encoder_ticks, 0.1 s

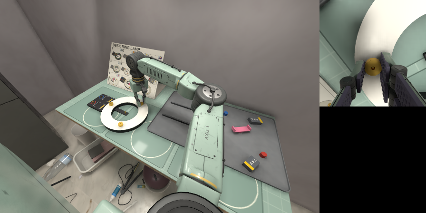R joints -2 98 -85 80 97 -96 25, 660 397 49, -1 0 -100, -84 54 1, 22. Torso joints 587. Base. Head 28 43. Camera 229 39 522, 64 35 -68, 47 -88 0
2028,3158,1075,2960,3154,961,2338,22,587,0,0,2048,2371,2537

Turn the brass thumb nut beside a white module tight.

2028,3170,1063,2959,3170,969,2673,12,586,0,0,2048,2371,2537
